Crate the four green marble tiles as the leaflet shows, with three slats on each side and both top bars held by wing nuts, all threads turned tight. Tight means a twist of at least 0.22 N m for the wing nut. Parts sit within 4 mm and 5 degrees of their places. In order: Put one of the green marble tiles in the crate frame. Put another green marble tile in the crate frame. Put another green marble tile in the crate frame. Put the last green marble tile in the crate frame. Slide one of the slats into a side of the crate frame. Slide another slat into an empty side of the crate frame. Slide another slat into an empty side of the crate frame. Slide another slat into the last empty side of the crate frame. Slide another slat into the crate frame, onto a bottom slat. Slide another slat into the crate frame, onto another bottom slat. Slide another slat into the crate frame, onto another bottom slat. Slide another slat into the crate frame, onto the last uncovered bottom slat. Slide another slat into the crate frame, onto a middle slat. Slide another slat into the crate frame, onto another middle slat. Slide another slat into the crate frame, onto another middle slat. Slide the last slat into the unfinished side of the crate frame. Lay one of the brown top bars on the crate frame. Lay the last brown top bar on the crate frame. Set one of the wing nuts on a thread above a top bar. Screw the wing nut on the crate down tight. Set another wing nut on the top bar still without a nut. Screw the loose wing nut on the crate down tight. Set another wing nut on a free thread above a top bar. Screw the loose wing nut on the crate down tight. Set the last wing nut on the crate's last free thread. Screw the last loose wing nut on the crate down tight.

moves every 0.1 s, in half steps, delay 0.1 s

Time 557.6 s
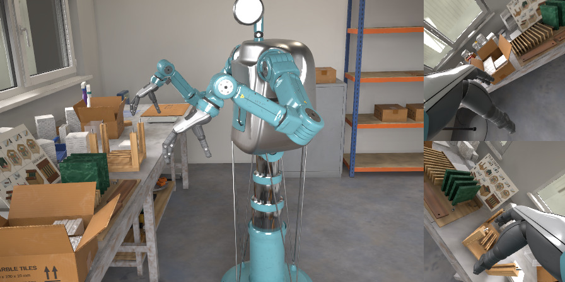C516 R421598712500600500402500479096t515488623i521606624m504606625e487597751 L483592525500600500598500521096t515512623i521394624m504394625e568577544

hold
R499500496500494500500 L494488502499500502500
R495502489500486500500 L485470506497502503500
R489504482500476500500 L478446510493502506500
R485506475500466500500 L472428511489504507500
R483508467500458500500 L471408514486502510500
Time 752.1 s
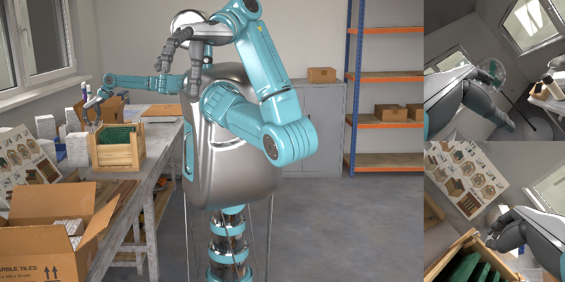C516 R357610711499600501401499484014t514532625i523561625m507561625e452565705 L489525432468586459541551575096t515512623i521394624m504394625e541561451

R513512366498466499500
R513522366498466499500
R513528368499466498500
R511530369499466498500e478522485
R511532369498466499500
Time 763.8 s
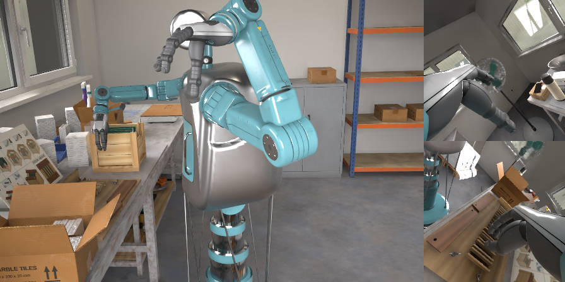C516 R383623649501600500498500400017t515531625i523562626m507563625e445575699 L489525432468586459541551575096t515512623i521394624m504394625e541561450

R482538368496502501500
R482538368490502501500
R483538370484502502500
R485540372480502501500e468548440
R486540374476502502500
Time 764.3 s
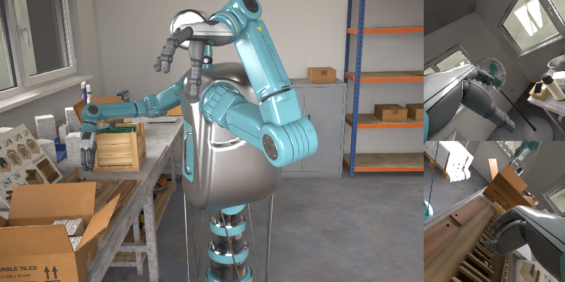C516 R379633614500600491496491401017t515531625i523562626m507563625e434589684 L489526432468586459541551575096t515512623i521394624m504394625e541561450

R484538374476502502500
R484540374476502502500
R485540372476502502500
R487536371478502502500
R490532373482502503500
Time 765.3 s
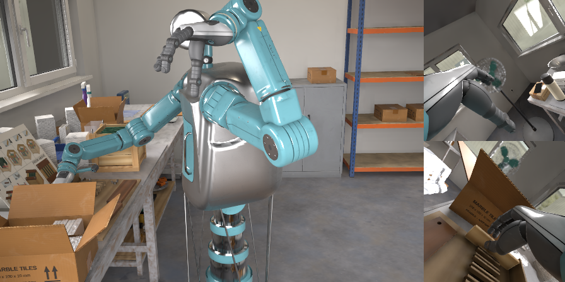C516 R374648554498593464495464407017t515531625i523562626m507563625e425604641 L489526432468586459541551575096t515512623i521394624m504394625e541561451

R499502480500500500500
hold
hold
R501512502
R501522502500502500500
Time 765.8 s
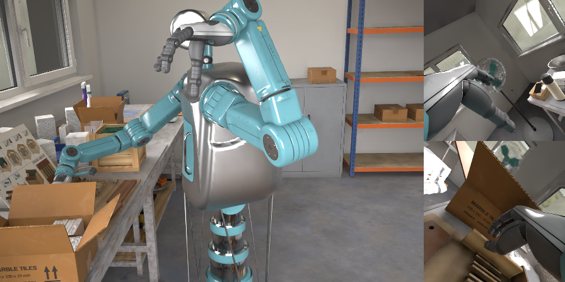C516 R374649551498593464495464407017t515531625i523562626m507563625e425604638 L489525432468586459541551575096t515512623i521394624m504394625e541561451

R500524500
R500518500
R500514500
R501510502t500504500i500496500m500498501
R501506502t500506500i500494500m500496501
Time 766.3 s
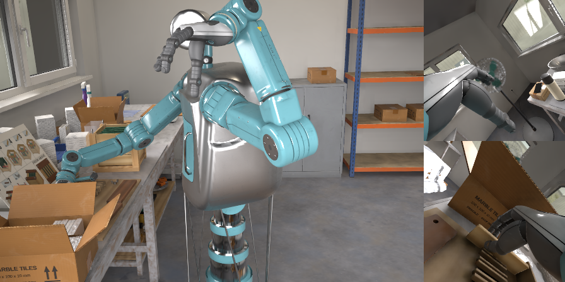C516 R374654551498593464494464407016t515532625i523562626m507562625e426605637 L489525432468586459541551575096t515512623i521394624m504394625e541561451

Rt500506500i500494500m500495500
Rt500506500i500494500m500494500
Rt500501500i500499500m500494500
Rt500503499i500497499m500499499
Rt501508497i499495498m499498498
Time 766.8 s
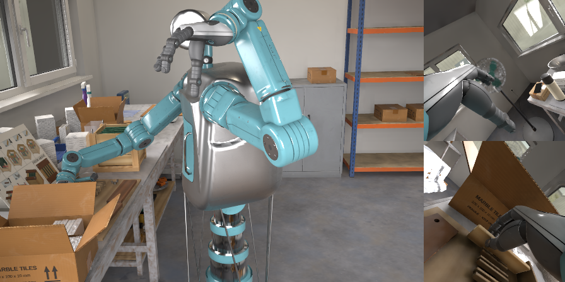C516 R374654552498593464494464407007t515535625i524556626m507556626e426605637 L489525432468586459541551575096t515512623i521394624m504394625e541561451

Rt501514495i499493497m499496497
R500498500t502516495i498492497m499494497
R500484500t502515495
R501468504
R501460520t501514495
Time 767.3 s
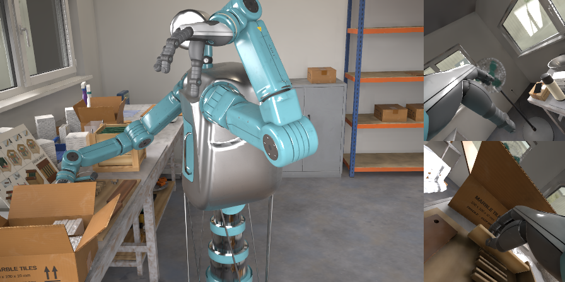C516 R374651552498593464494464407004t515537624i524556626m506557625e426605638 L489526432468586459541551575096t515512623i521394624m504394625e541561451

R502462547
R502468580500502500500
R505474606504508499500e514490602
R510472619514518498500
R515466620522528498500
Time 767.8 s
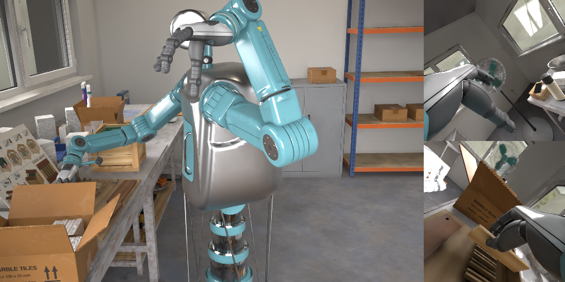C516 R375643573496595469488469406004t515537624i524556626m506557625e428602661 L489525432468586459541551575096t515512623i521394624m504394625e541561451

R521458619524534498500
R522452616526536495500
R523448614525534492500
R523448614522534490500
R524448616519536493500
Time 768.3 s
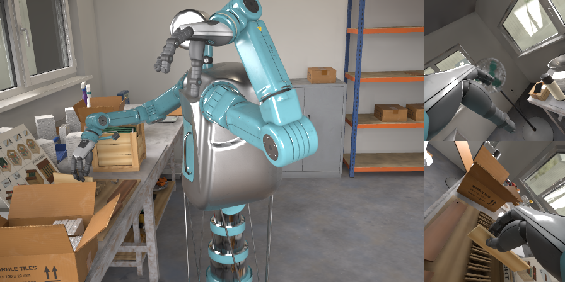C516 R380631605494600492458490410004t514537624i524556626m506557625e437589687 L489526432468586459541551575096t515512623i521394624m504394625e541561451

R524448618513536495500
R522448618506534498500
R523448620502534499500
R525448620501534502500
R524448618499534502500
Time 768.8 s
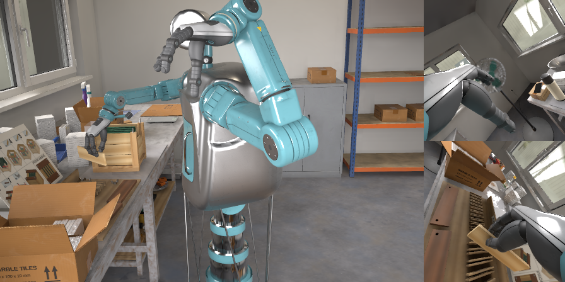C516 R387617636494600500432496427004t514537624i524556626m506557625e455565706 L489525432468586459541551575096t515512623i521394624m504394625e541561451

R524448618501534502500
R525448620501536502500e592368511
R525450622501536504500
R524452624501536504500
R524462626502534501500
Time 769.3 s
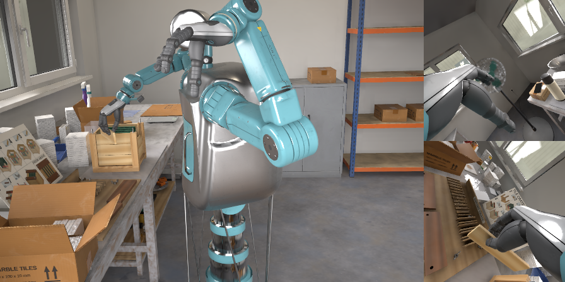C516 R393604667491600502412493452004t514537624i524556626m506557625e479533709 L489525432468586459541551575096t515512623i521394624m504394625e541561451

R524472626502534501500
R525482628502534501500
R525490630503534503500
R525498630503534503500
R526500623502534501500
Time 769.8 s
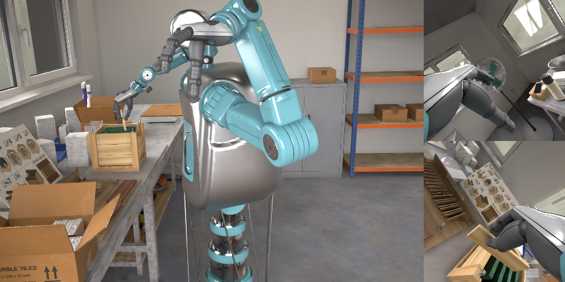C516 R400600701490599506402491481004t514537624i524556626m506557625e494527706 L489526432468586459541551575096t515512623i521394624m504394625e541561451

R522502610502530501500
R520506592502524501500
R513518565502514499500
R508528537502506499500
R502522516
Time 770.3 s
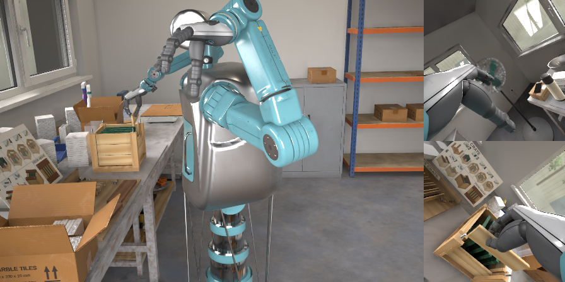C516 R404603722490599508400490499004t514537624i524556626m506557625e498530707 L489525432468586459541551575096t515512623i521394624m504394625e541561451

hold
hold
hold
hold
R502502499497504505500
R504504499496506509500
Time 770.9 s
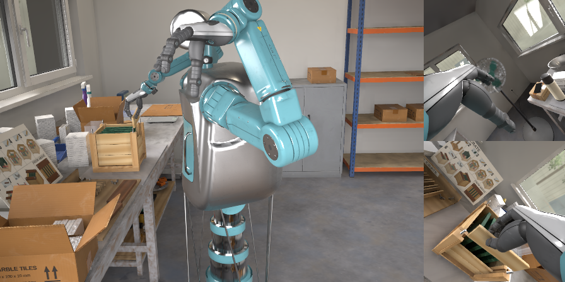C516 R404604722490599509400490499004t514537624i524556626m506557625e498531707 L489525432468586459541551575096t515512623i521394624m504394625e541561451

R504512499496506509500
R502520499
R499522498500500500500
R499516498
R499512498
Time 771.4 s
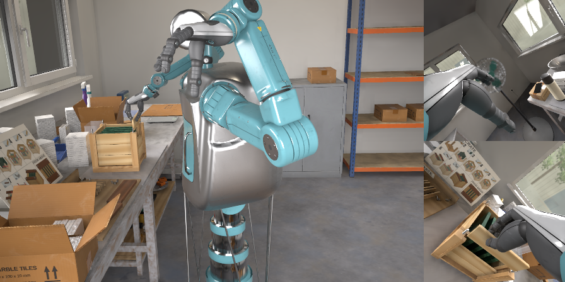C516 R404608722486599507401486502004t514537624i524556626m506557625e497531707 L489525432468586459541551575096t515512623i521394624m504394625e541561451

R499510498
R499508498
R501506498
R501508498498500501500
R500512500
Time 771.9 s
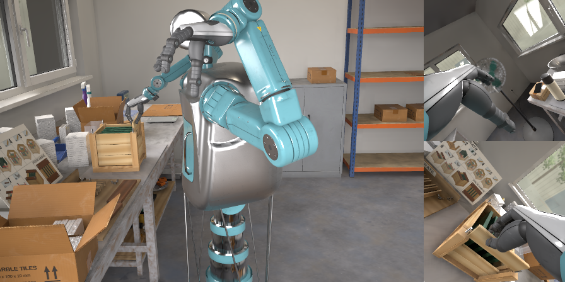C516 R405611721486599507401486502004t514537624i524556626m506557625e496531707 L489525432468586459541551575096t515512623i521394624m504394625e541561451

R499518502496500499500
R499524504494500500500
R498528501495498505500
R499528498496496509500
R501530498497496511500
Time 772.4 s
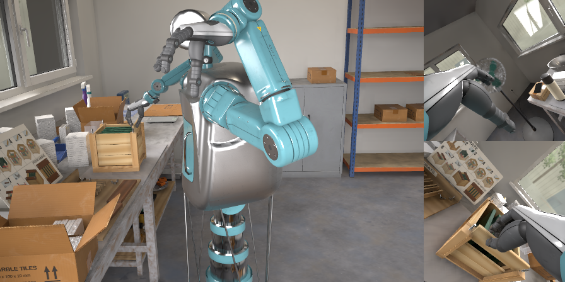C516 R404616722484599503401484502004t514537624i524556626m506557625e498539709 L489525432468586459541551575096t515512623i521394624m504394625e541561451

R501532498497496511500
R501528498496496509500
R499522496498496507500
R499514496
hold
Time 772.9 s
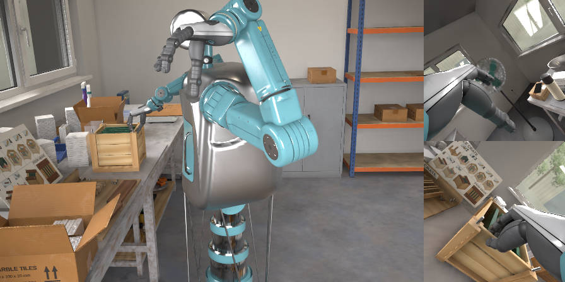C516 R404623722476597500403476499004t514537624i524556626m506557625e502550710 L489525432468586459541551575096t515512623i521394624m504394625e541561451

hold
R501502496t502510497i499493498m500495498
R503498495t501503499i500498499m500498499
R499486496498496494500t500499500i500501500m500501500
R491472496499492488500i499500500m499500500
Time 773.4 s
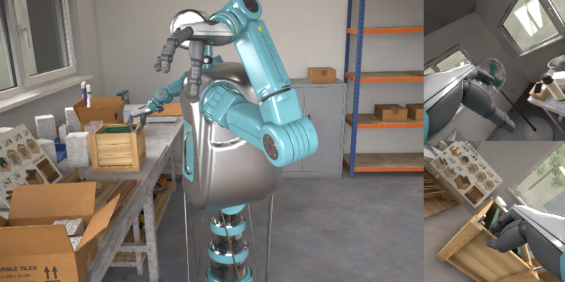C516 R405622721477597500403477498007t514536625i524557626m506557625e502550710 L489525432468586459541551575096t515512623i521394624m504394625e541561451

R479464497501484479500i500501500m500501500
R467462498503478472500t501500500i500501500m500502500
R444456498506468474500t500499499i500505500m500505500
R429456488504458476500t501492499i500511500m500510500
R427466451503450487500t501486500i500515500m500514500
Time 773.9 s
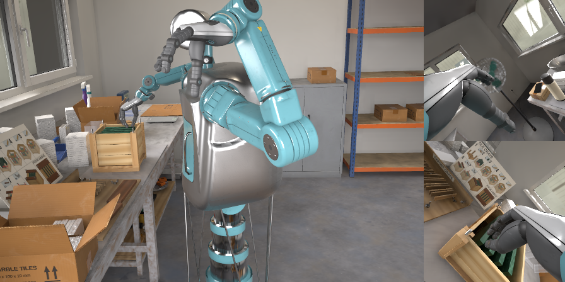C516 R394612720498600499403498474017t514531624i523562626m506563625e486550712 L489525432468586459541551575096t515512623i521394624m504394625e541561451

R433482416501444496500t501483500i500517499m500517500
R438496396502442499500t500483500i500517499m500517500
R439504392500442500500t500482500i500517500m500517500
R443514393500442500500
R448520394500440500500
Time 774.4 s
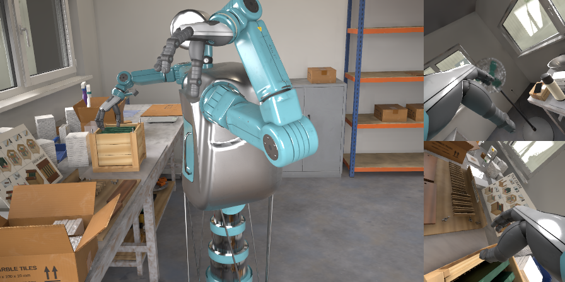C516 R378611695500600500429500430068t515505625i524589626m506589626e463556710 L489525432468586459541551575096t515512623i521394624m504394625e541561451

R452528395500440500500
R458530393500442500500
R466532393500442500500
R473532395500442500500
R481534395500442500500
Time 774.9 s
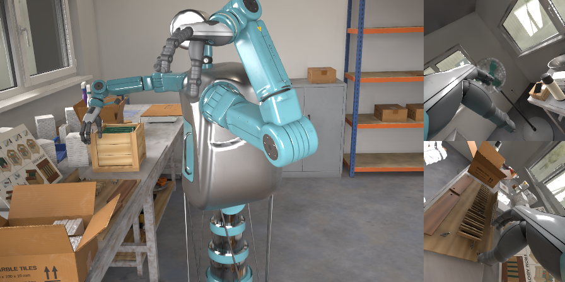C516 R368619667500600500475500403072t515503624i524590626m506590625e440563699 L489525432468586459541551575096t515512623i521394624m504394625e541561451

R491534395500442500500e433520441
R501532394500442500500e441516441
R510530394500442500500e445520438
R522532393500442500500e453520440
R530534391500442500500e457520439
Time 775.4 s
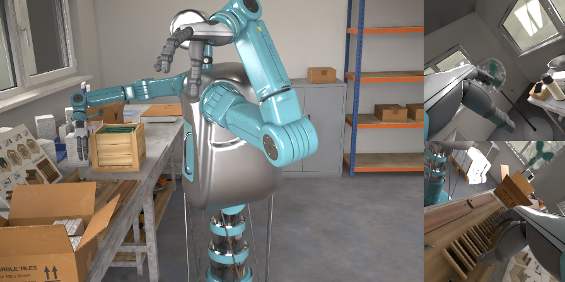C516 R369627639500600500527500404072t515503624i524590626m506590625e425569683 L489525432468586459541551575096t515512623i521394624m504394625e541561451

R538534391500442500500e461518438
R546532391500442500500
R554530391500442500500
R558532390500442500500
R562532389499442498500e473520420
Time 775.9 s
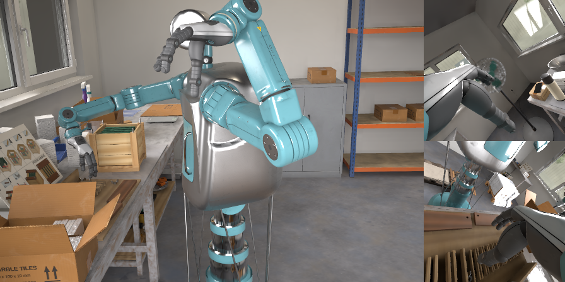C516 R381636611500600501572501431072t515503624i524590626m506590625e416574666 L489525432468586459541551575096t515512623i521394624m504394625e541561451

R566534390499442498500e476518415
R567536392498442501500e483520409
R565540398498444501500e489524402
R553546416500450500500
R537552437500460500500
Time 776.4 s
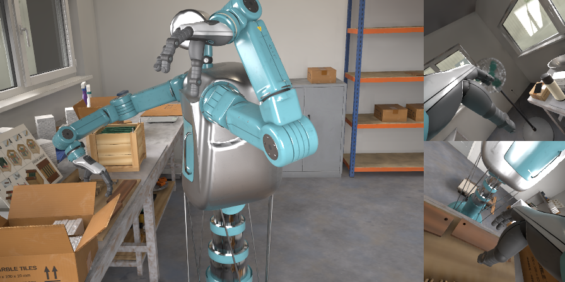C516 R397646584500600500597500475072t515503624i524590626m506590625e412580641 L489525432468586459541551575096t515512623i521394624m504394625e541561451

R521552461500476500500
R510548481500490500500
R502530493
hold
hold
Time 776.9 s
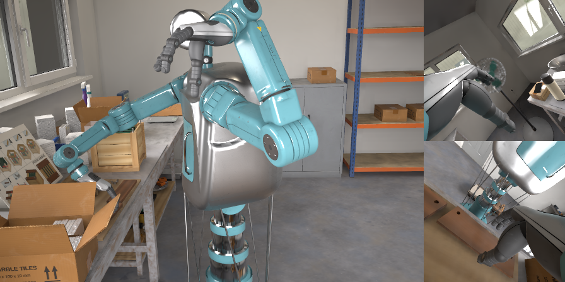C516 R400655579500600500599500486072t515503624i524590626m506590625e414585632 L489525432468586459541551575096t515512623i521394624m504394625e541561451

hold
R499514502
R501530502
R500534500500498500500
R500528500t500502500i500499500m500497500
R500518500t500505500i500497500m500495500
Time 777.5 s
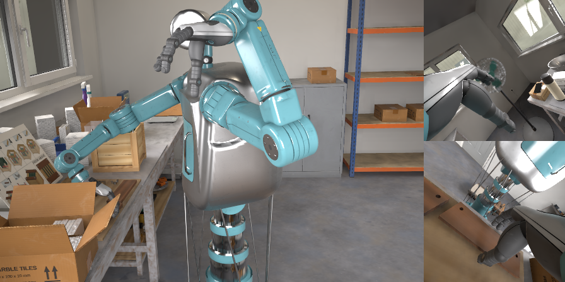C516 R400661579500600500599500487072t515503624i524590626m506590625e415588629 L489526432468586459541551575096t515512623i521394624m504394625e541561451

R500512500t500507500i500494500m500493500
Rt500511500i500490500m501489500
R500502500t500511500i500490500m500488500
Rt500499500i500498500m500496500
Rt500505499
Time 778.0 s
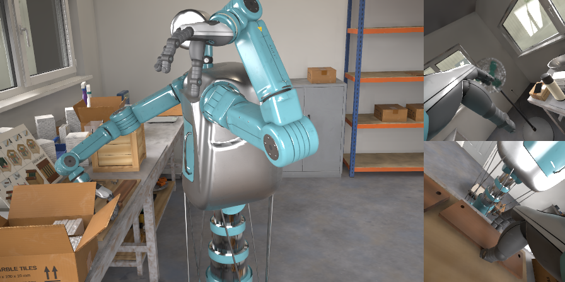C516 R401662579500600500599500487056t515511625i524581626m507582626e416589629 L489526432468586459541551575096t515512623i521394624m504394625e541561451

Rt501513498i500496499m500497498
R498500501t501518498i499493499m500494498
R500486500m500492498
R500466500t501518498i499488499m500489499
R498442501e484468525
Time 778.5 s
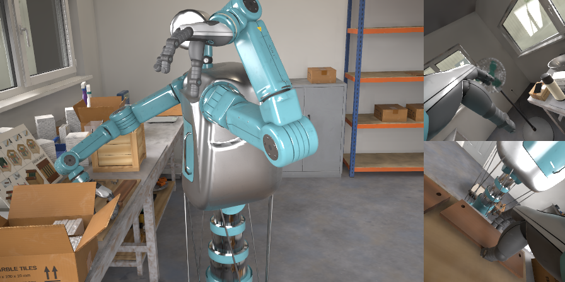C516 R400659579500600500599500487053t515514624i523582625m507582625e415587630 L489526432468586459541551575096t515512623i521394624m504394625e541561451

R498426507500504500500e480460534
R488426532500516500500t501519497
R474434560499532498500
R464448584499546498500
R460458593500554500500
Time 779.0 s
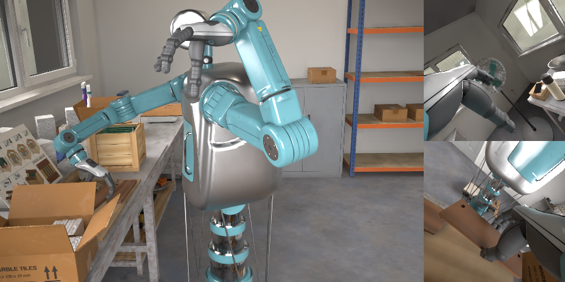C516 R396642590500600500594500467053t515513624i524581625m507581625e412579648 L489525432468586459541551575096t515512623i521394624m504394625e541561451

R459462597500556500500e520474608
R457462598500556500500e526472601
R457464598500558500500e532474593
R459464597500558500500e537476586
R459464597500558500500e541476578
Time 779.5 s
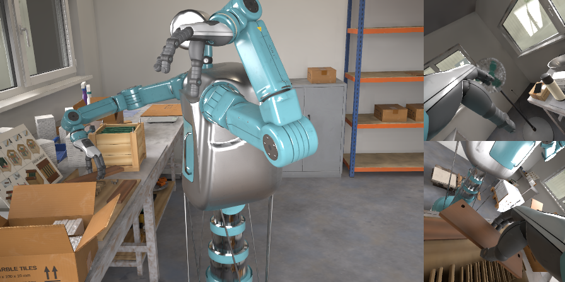C516 R385633615500600500565500424053t515513624i524581625m507581625e420572674 L489525432468586459541551575096t515512623i521394624m504394625e541561451

R461464597500556500500e543478569
R463464596500556500500e543478563
R465464596500556500500e544478557
R466462598500558500500e545476552
R467462597500558500500
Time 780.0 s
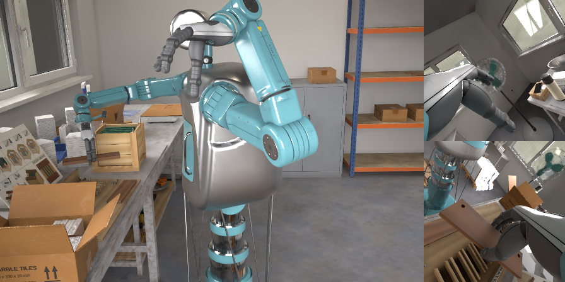C516 R375623641500600500519500402053t515513624i524581625m507581625e431566691 L489525432468586459541551575096t515512623i521394624m504394625e541561451

R471464596500558500500
R473464596500556500500
R474464598500556500500
R476466597500556500500
R480472596502558499500
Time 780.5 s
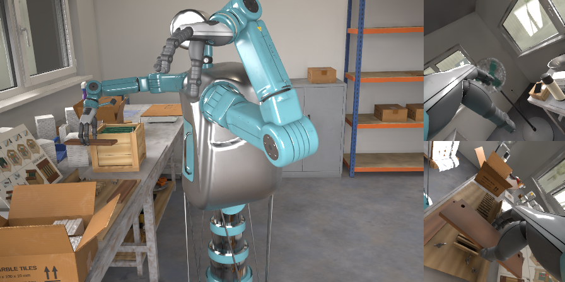C516 R368614666500600499468499405053t515513624i524581625m507581625e442562700 L489526432468586459541551575096t515512623i521394624m504394625e541561451

R482476598502558499500
R483484600501556502500
R484490603501556502500
R487496602500558500500
R489498602502558499500
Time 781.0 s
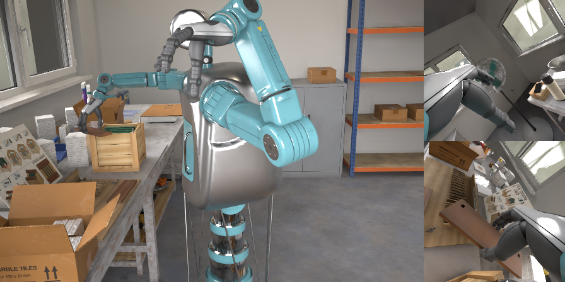C516 R364610692500600499425500434053t515513624i524581625m507581625e450559705 L489525432468586459541551575096t515512623i521394624m504394625e541561451

R491498600502558499500
R491500600500556500500
R491500600501556502500
R493500599502554501500
R492498589502550499500
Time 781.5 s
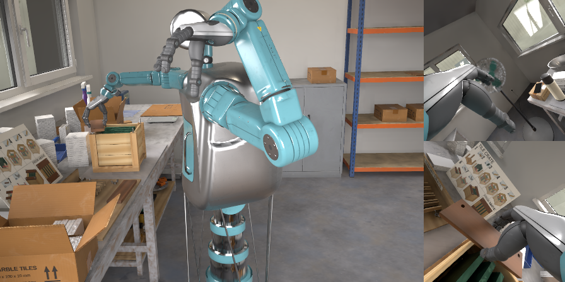C516 R362610719500600500402500479053t515513624i524581625m507581625e453559706 L489525432468586459541551575096t515512623i521394624m504394625e541561451

R492500574500540500500
R491500562500524500500
R494500549502510499500e471498485
R497500528
R499498511
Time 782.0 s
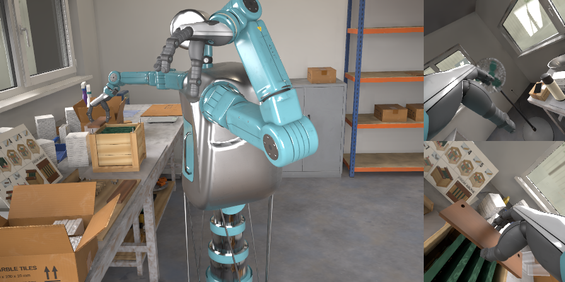C516 R360610733500600500400500499053t515513624i524581625m507581625e447559703 L489525432468586459541551575096t515512623i521394624m504394625e541561451

hold
hold
R499500498502500501500
R501500496505500503500
R501504498
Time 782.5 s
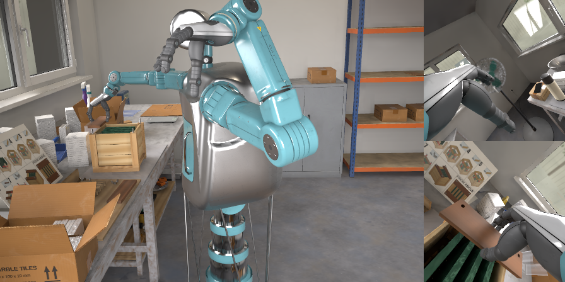C516 R360610733500600502400500499053t515513624i524581625m507581625e448559704 L489525432468586459541551575096t515512623i521394624m504394625e541561451

R502506499
R500508500
R499508498t502519497i500490499m499491498
R500510500
R500514500
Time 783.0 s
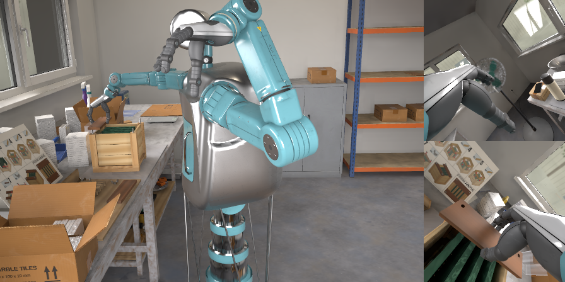C516 R360612733499600502400499499053t515513624i524581625m506581625e449560704 L489525432468586459541551575096t515512623i521394624m504394625e541561451

R500518500
R500520500
R500518500
R500514500
R500508500
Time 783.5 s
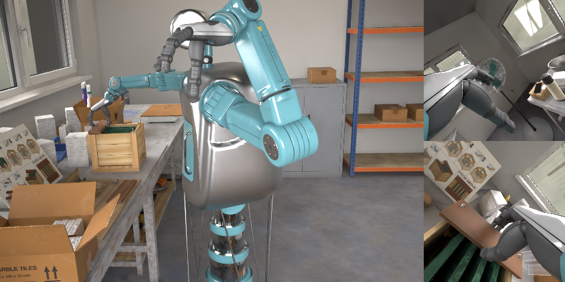C516 R360617733499600502400499499053t516513624i524581625m506581625e448561704 L489525432468586459541551575096t515512623i521394624m504394625e541561451

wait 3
Rt501510499i499495500m500495499
Rt499500500i500499500m500499500
Rt500499500i500501500m500501500
Rt500499500i500502500m500502500
Rt500499500i500503500m500503500
Rt500498500i500503500m500503500
Rt500494500i500505500m500505500
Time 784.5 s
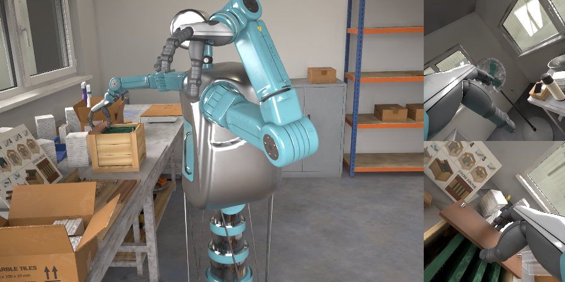C516 R360617733499600502400499499059t515511624i524584626m506584625e448561704 L489525432468586459541551575096t515512623i521394624m504394625e541561451

hold
hold
Rt500499500
R501490498
R501470496
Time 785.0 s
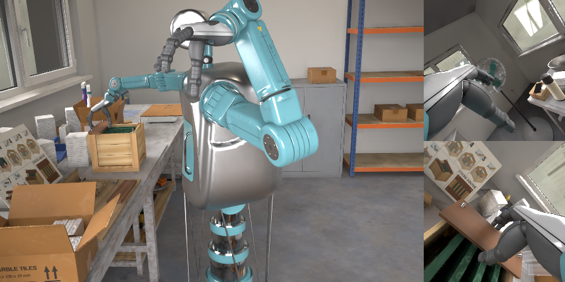C516 R360617733499600502400499499068t515505624i524588626m506588625e448561704 L489525432468586459541551575096t515512623i521394624m504394625e541561451

R507460480500502500500t500498500i500502500m500502500
R518462452
R529476422498502501500
R537488397498502501500
R544500381498502499500
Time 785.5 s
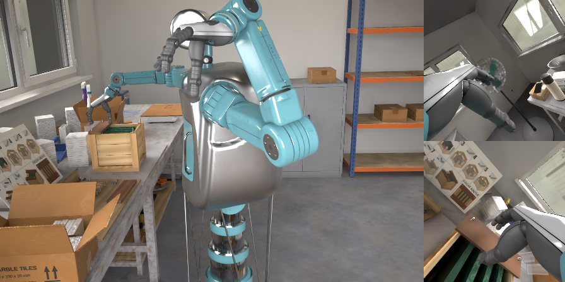C516 R366610718499600502400499501072t515504625i524590626m506590625e461556709 L489525432468586459541551575096t515512623i521394624m504394625e541561451

R546506374498504499500
R548520376
R549532378496502499500e523502509
R550546384496502499500
R549556388498504499500
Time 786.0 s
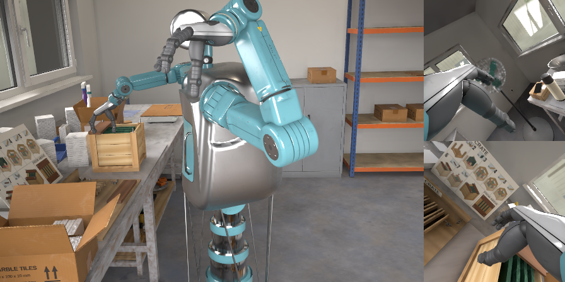C516 R378615687499600501400499504072t515503625i524590626m506590625e470555711 L489526432468586459541551575096t515512623i521394624m504394625e541561451

R552564391
R553566393498502499500
R553566395498502501500
R556564397498504501500
R556564397
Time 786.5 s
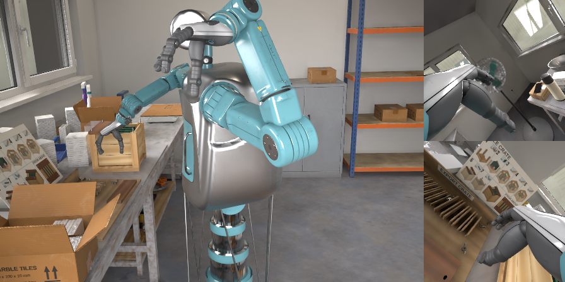C516 R392632659500600501400500506072t515503625i524590626m506590625e462559710 L489525432468586459541551575096t515512623i521394624m504394625e541561450

R552564400500504500500
R546568414
R536570433498502501500e439548462
R526568456498502499500e455540468
R512558476
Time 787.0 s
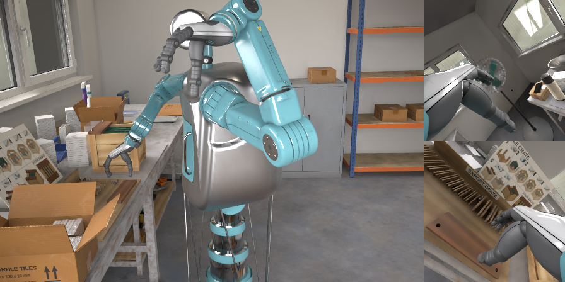C516 R403650639500600500400500509072t515503625i524590626m506590625e447571701 L489525432468586459541551575096t515512623i521394624m504394625e541561451

R506542490
hold
hold
R500500500
R500500500
R500504500
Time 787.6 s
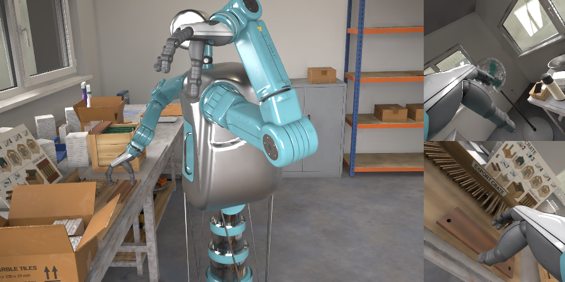C516 R404655638500600500400500509072t515503625i524590626m506590625e445574700 L489525432468586459541551575096t515512623i521394624m504394625e541561451

R501516502
R502530499502500501500
R500532500
R500528500t500502500i500498500m500497500
R500518500t500505500i500496500m500495500
